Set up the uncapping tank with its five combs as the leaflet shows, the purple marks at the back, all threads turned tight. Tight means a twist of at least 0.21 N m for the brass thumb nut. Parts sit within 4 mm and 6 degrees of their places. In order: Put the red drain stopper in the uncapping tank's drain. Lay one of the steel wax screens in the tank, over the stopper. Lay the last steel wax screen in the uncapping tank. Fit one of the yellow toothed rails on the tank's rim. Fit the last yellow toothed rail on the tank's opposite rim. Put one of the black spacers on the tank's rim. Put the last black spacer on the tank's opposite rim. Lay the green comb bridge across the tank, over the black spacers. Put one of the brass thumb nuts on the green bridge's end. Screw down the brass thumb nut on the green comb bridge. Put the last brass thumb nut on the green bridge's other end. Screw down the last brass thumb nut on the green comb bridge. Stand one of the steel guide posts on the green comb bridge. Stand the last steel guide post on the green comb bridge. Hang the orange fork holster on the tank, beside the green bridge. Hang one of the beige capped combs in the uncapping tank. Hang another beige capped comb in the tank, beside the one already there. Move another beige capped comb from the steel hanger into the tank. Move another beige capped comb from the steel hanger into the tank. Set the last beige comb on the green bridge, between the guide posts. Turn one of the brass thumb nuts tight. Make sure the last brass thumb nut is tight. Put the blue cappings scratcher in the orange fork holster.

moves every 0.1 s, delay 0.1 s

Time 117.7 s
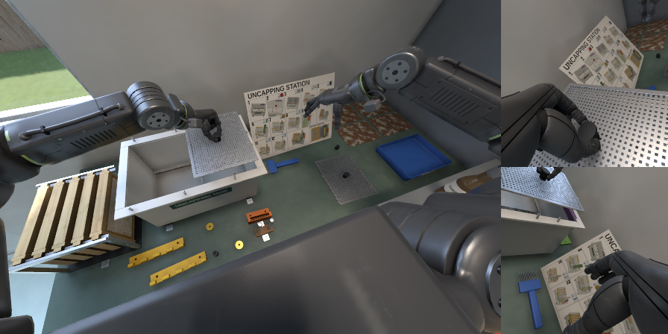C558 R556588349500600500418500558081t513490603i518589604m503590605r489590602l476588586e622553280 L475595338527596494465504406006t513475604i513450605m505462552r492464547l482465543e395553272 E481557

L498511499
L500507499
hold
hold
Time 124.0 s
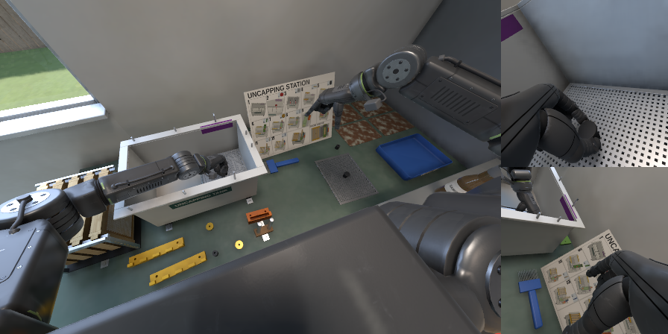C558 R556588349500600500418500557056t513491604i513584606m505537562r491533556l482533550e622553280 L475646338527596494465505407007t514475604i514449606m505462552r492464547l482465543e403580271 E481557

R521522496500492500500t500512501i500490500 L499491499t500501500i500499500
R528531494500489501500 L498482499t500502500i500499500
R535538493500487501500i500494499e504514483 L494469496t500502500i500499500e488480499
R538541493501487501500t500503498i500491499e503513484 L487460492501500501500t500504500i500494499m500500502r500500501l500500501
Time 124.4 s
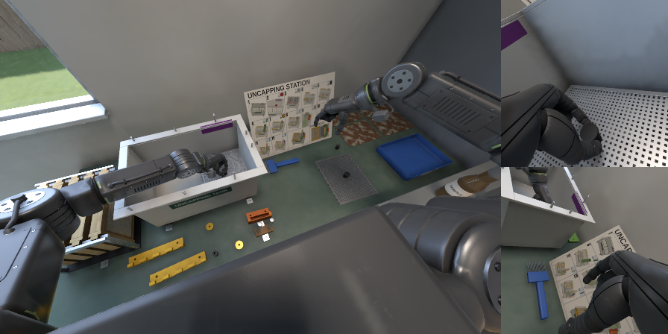C558 R565599348499600500412500547038t513504605i513572606m505537562r491533555l482533550e624557275 L475641338527596495465505407012t513479605i514446606m505462552r492464547l482465543e401578270 E481557

R539543493501486500500t500507499i500496500e502508489 L477454486500499503500t500508500i500490499m500501505r500502503
R539544493501486500500t500509500i500496500e501500496 L471452483500499503500t499505500i499491499r500501505l500502504
R538543493501485500500t500510500i501488499m500500499e500494503 L467450481500499504500t500502500i499496500m500500505r500501503l500501503
R539543493500486500500t499500500i500498500m500499500e499490509 L466449481500499504500m500500505r500500502l501501504
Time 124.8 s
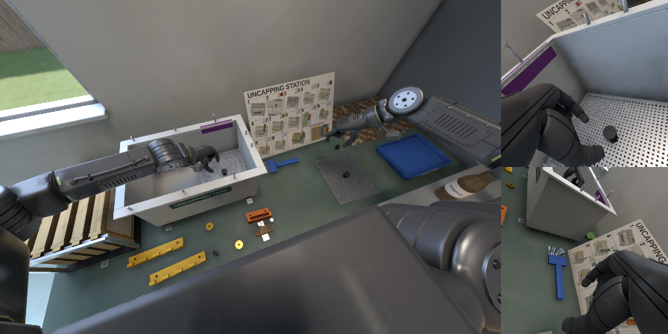C558 R580615346498600500405498531025t513513605i513563605m505537562r491533555l482533550e624558272 L465624333524597496466504406022t513485604i513437605m505463558r492466551l482467546e391566265 E481557

R539543493500486500500t500502500i500497500e498487515 L466449480500499504500t500499500r500500502l501501503
R540543494501486500500i499504500m500500501e496487521 L465450479500499504500m500500503
R539543494501485500500t500501500e492491527 L463455475500499504500r500500502
R539542494501485500500e489496532 L462460470500499504500m500500501r500500502l500500501
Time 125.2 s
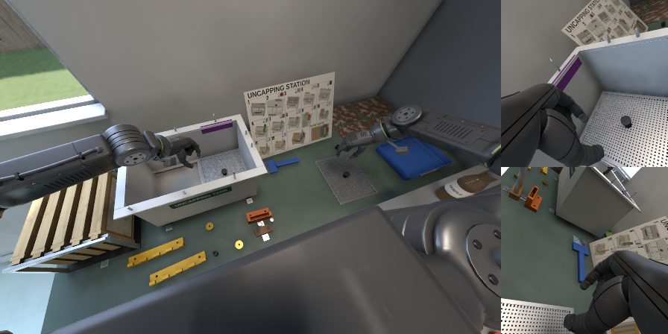C558 R594631344497600500401497514023t513514605i513563605m505536563r491533555l482533550e623554278 L453607326519598497467503406021t513484604i513437605m505463562r492466553l482467549e382555253 E481557

R536540494501486499500i500501500e486501535 L460473462500499504500l500500501
R532537495501488499500e484506534 L458485457500499505500r500500502
R521531496501492499500e486510528 L453494459500499505500
R511524497e489512518 L448498464500498505500
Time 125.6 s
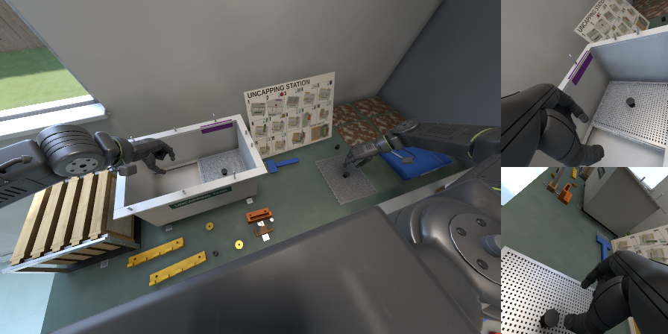C558 R606644343497600499400497499024t513514605i513564605m505537563r491533555l482533550e618555290 L438599312513599498469503405021t513484604i513437605m505463562r492466556l482467550e375550234 E481557

R503514499e494509509 L443498473500498504500
R500506499 L440498480500499504500
L438495483500499504500
L439491481500499504500
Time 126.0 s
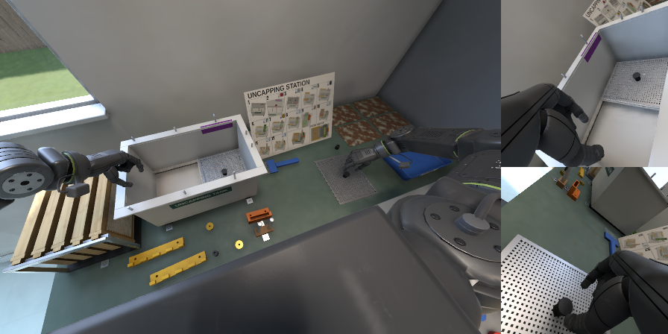C558 R607649343497600500400497498024t513514605i513564605m505537563r491533555l482533550e617558292 L417599304509600499470502404021t513484604i513437605m505463562r492466556l482467550e374550215 E481557

L443485477500498505500
L446481474500498505500
L449479473500498504500
L454480474500499504500
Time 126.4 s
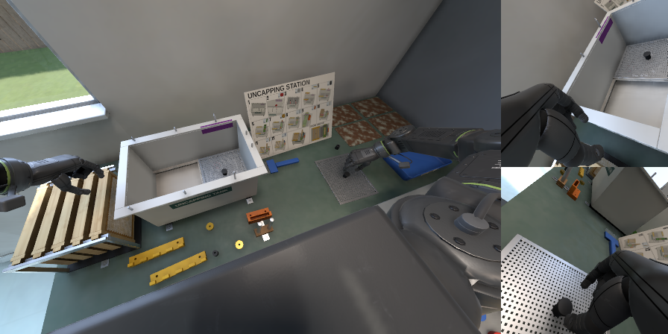C558 R607649343497600500400497498024t513514605i513564605m505537563r491533555l482533550e617558292 L397593296503600500473501404021t513484604i513437605m505463562r492466556l482467550e376549201 E481557

L463484479500499503500
L474488485
L486493491
L494497496500500501500
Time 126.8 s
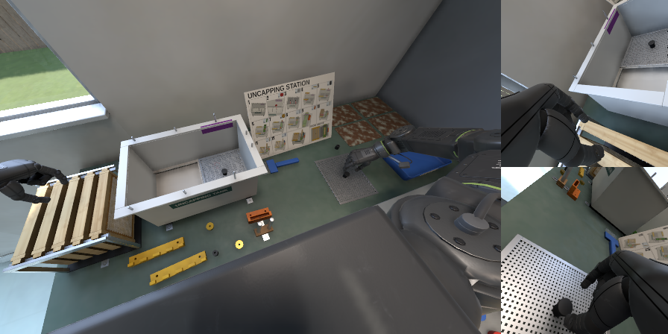C557 R607649343497600500400497498024t513514605i513564605m505537563r491533555l482533550e617558293 L387588290501600500473500404021t513484604i513437605m505463562r492466556l482467550e378549194 E481557

hold
L500500499
hold
hold
hold
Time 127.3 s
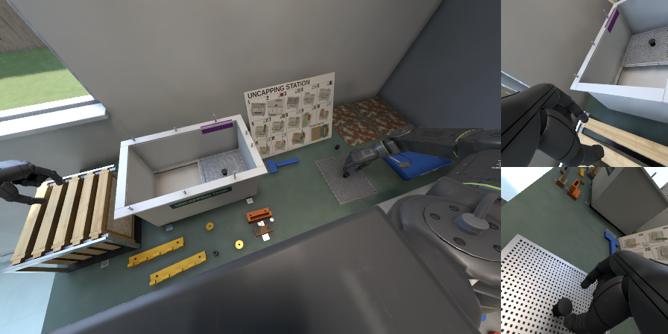C558 R607649343497600500400497498024t513514605i513564605m505537563r491533555l482533550e617558292 L386588290500600500473500404021t513484604i513437605m505463562r492466556l482467550e378549194 E481557

hold
L500500499
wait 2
R501505498
R503512498
R503518498
R502521499
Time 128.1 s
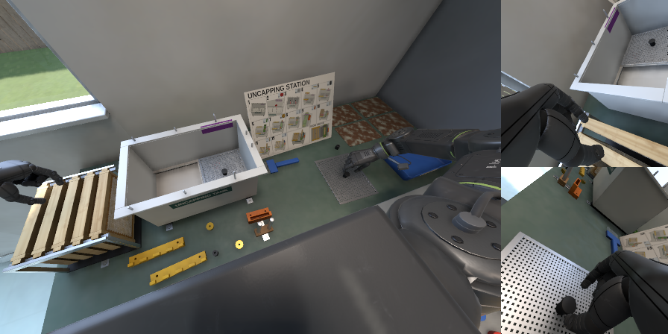C557 R607652343497600500400497498024t513514605i513564605m505537563r491533555l482533550e615560294 L386588290500600500473500404021t513484604i513437605m505463562r492466556l482467550e378549194 E481557

R501520499
R500517499
R500510499
hold
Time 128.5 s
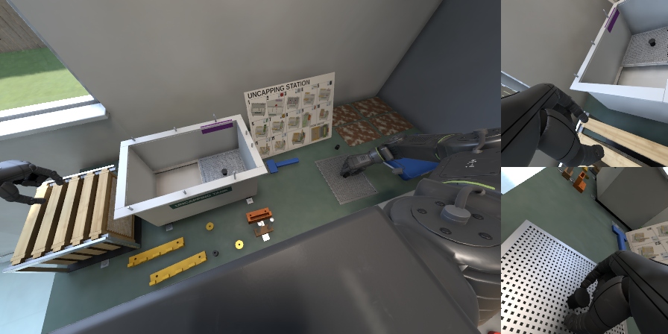C558 R608659342497600500400497498024t513514605i513564605m505537563r491533555l482533550e613565297 L386588290500600500473500404021t513484604i513437605m505463562r492466556l482467550e378549194 E481557

R500500499
L500500499
hold
Rt500503500i500498500
Rt500506500i500496500
Ri500496500
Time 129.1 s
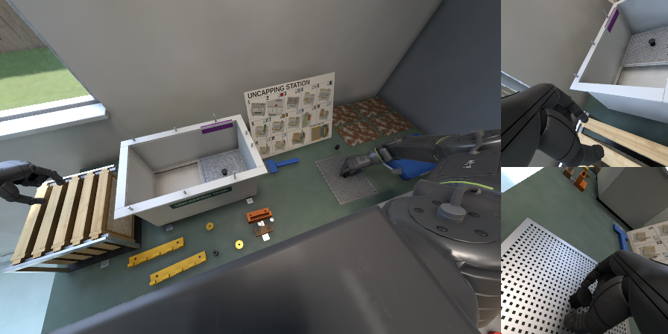C558 R608659342497600500400497498021t513516605i513562605m505537563r491533555l482533550e613565297 L386588290500600500473500404021t513484604i513437605m505463562r492466556l482467550e378549194 E481557

Rt500505500i500496500
Rt500505500i500496500
Rt500505500i500496500
Rt500505500i500496500
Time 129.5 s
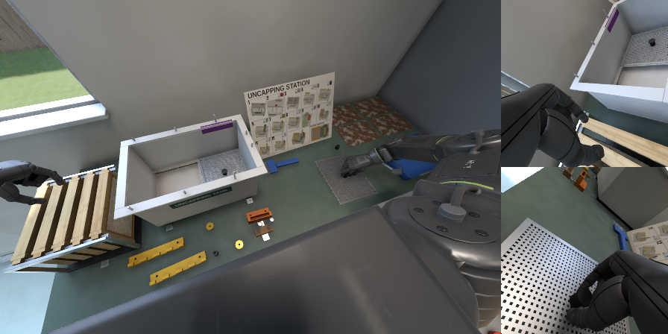C558 R608659342497600500400497498013t513522605i513558605m505537563r491533555l482533550e613565297 L386588290500600500473500404021t513484604i513437605m505463562r492466556l482467550e378549194 E481557

Rt500505500i500496500
Rt500505500i500496500
Rt500505500i500501500
Rt500505500
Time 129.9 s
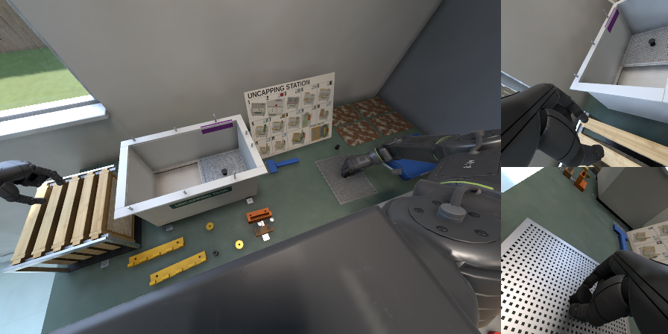C558 R608659342498600500400498498007t513527605i513556605m505537563r491533555l482533550e613565297 L386588290500600500473500404021t513484604i513437605m505463562r492466556l482467550e378549194 E481557

Rt500505498i500494498m500500499
Rt501508497i501489498m500500497r500500498l500500498
Rt500505497i501491498
R500498499t500506498m500500497r500500497l501500498
R500493499t500507498m500500497l501501498e504497494
R500487499t500508498r500500498e507494491
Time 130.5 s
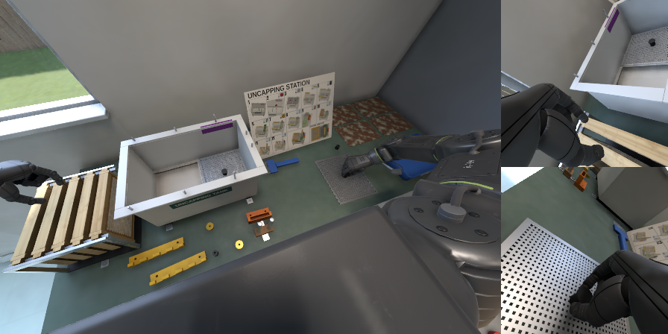C558 R608659342497600500400497498005t513528604i513554605m505537559r491533553l482533548e613564296 L386588290500600500473500404021t513484604i513437605m505463562r492466556l482467550e378549194 E481557

R500482499m500500497r500500498l500500498e509492488
R500482499r500500498l500500498e507490491
R500486499t501509497i500492498m500500497r500500498
Rt502511497i501490498r500501498l500501498
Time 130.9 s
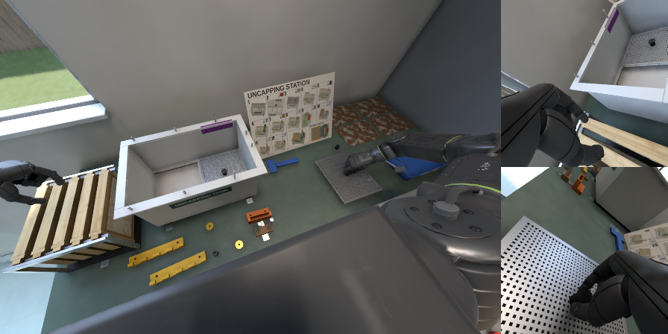C558 R608653342498600500400498498005t512528604i513554605m505537556r492533551l482534545e616561293 L386588290500600500473500404021t513484604i513437605m505463562r492466556l482467550e378549194 E481557

Rt502512496i502489497m500500498r500501498 L500500499
Rt502513496i502487496m500501498
Rt501514495i502486495r500501499l500501499
R499498499r500501499
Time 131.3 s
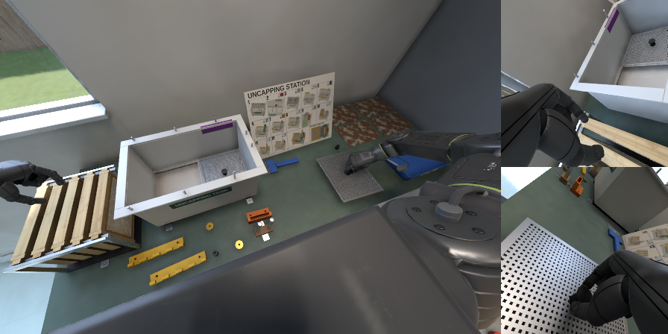C558 R608653342497600500400497498005t513529604i513554605m505537553r492534548l482535544e616561293 L386588290500600500473500404021t513484604i513437605m505463562r492466556l482467550e378549194 E481557

R497497499
R494494499
R488490498
R482485497
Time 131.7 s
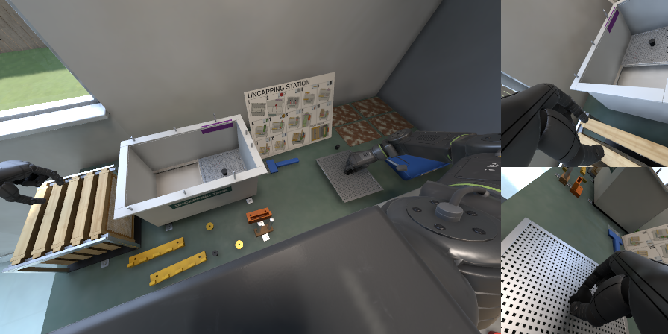C558 R606652342498600500400498498005t513529604i513554605m505538553r492535548l482535543e617560292 L386588290500600500473500404021t513484604i513437605m505463562r492466556l482467550e378549194 E481557

R473478496500500501500
R466473496
R459468495
R454464494500499501500r500501499
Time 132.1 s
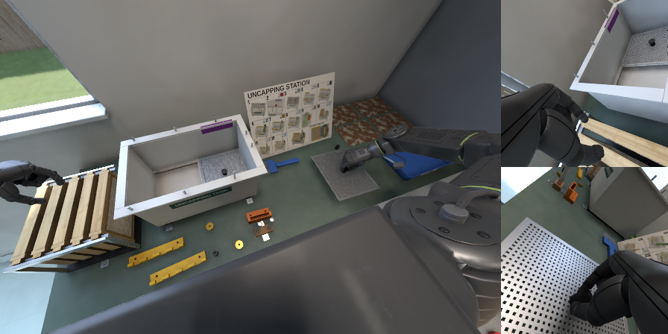C558 R596644341497600500400497498005t513529604i513554605m505538553r492535548l482535543e620555286 L386588290500600500473500404021t513484604i513437605m505463562r492466556l482467550e378549194 E481557

R451462493
R449461493
R449461493
R449461494500499501500
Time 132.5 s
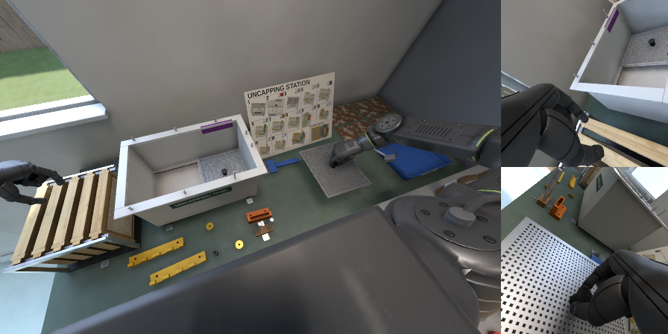C558 R579631339497600500400497497005t513529604i513554605m505538553r492536547l482535543e622551282 L386588290500600500473500404021t513484604i513437605m505463562r492466556l482467550e378549194 E481557

R450461493
R450461493
R449461493
R449461493500499502500
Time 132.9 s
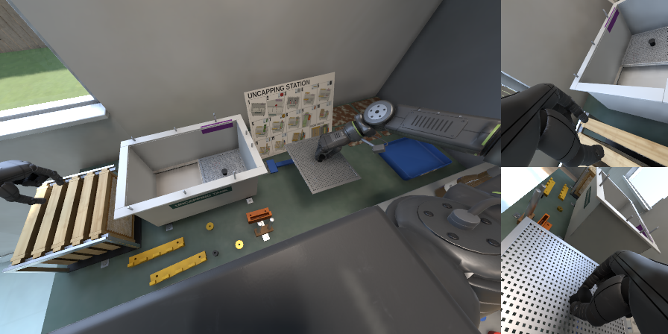C558 R561618337497600500400497496005t513529604i513554605m505538553r492536547l482535543e622550282 L386588290500600500473500404021t513484604i513437605m505463562r492466556l482467550e378549194 E481557

R449462493
R450461494
R450462494
R450461494
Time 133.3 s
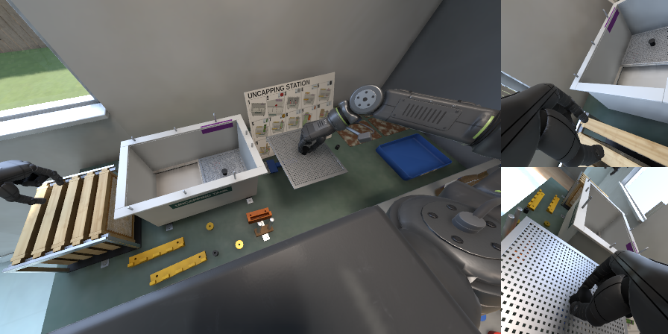C558 R542604335496600500400496495005t513529604i513554605m505538553r492536547l482535543e619551289 L386588290500600500473500404021t513484604i513437605m505463562r492466556l482467550e378549194 E481557

R449463493500499501500
R447465493e478500537
R445471493
R442478492
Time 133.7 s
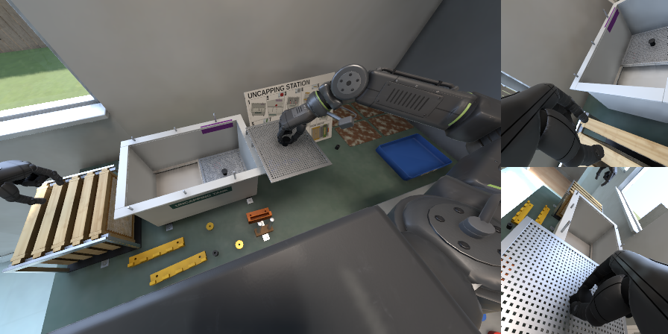C558 R524591333496600500400496495005t513529604i513554605m505538553r492536547l482535543e611552302 L386588290500600500473500404021t513484604i513437605m505463562r492466556l482467550e378549194 E481557

R440487492500499501500
R438493492e456501542
R438497492e453501539
R438499492e449500536
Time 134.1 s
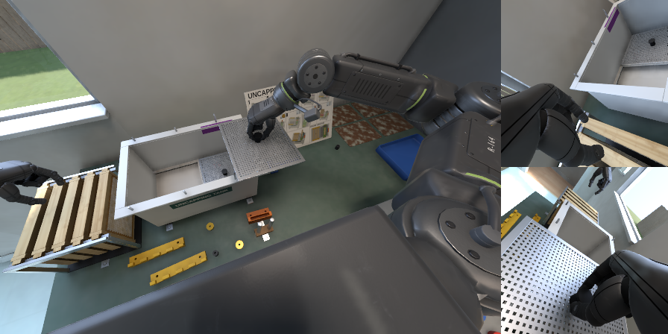C558 R502587330496600500400496494005t513529604i513554605m505538553r492536547l482535543e596552317 L387588290500600500473500404021t513484604i513437605m505463562r492466556l482467550e379549194 E481557

R438500492501500502500e445499532
R438501492501499502500
R438502492
R438503492
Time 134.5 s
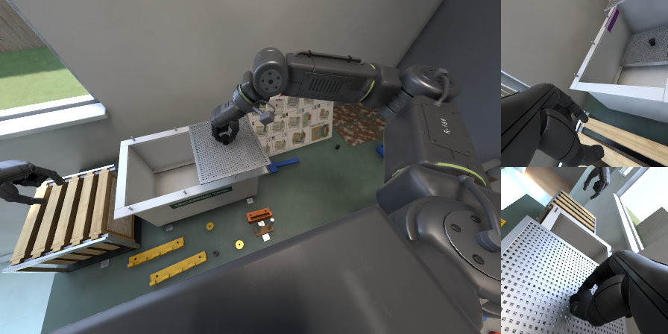C558 R479587328495600500400495493005t513529604i513554605m505538553r492536547l482535543e576552327 L387588290500600500473500404021t513484604i513437605m505463562r492466556l482467550e379549194 E481557

R438504492
R439504492
R439504493501499501500e438501505
R441504493e441500501 Le500500501
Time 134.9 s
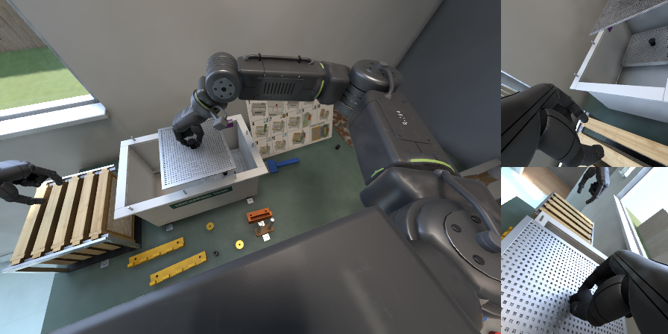C558 R457589325495600500400495492005t513529604i513554605m505538553r492536547l482535543e554553331 L387588289500600500473500404021t513484604i513437605m505463562r492466556l482467550e379549193 E481557

R444504493e443501497
R450505494500500502500e450503495 Le499505502
R461509496
R474516497
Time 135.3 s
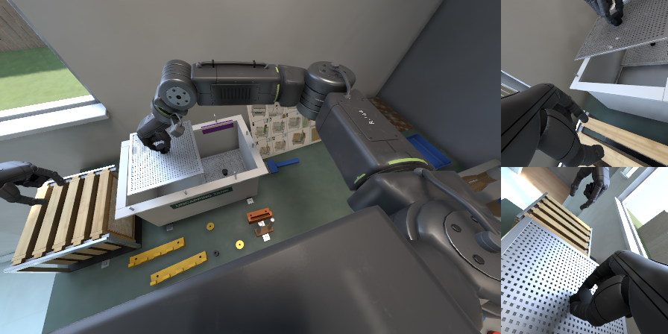C558 R437591322494600500401494491005t513529604i513554605m505538553r492536547l482535543e535553330 L387589289500600500473500404021t513484604i513437605m505463562r492466556l482467550e379550194 E481557

R487518499501500501500
R496517500
R501511500
R502507500
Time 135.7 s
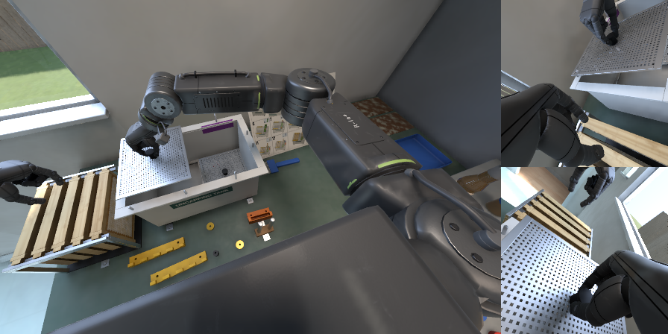C558 R431597322493600501401493491005t513529604i513554605m505538553r492536547l482535543e532556329 L387588289500600500473500404021t513484604i513437605m505463562r492466556l482467550e379549194 E481557

hold
hold
hold
hold
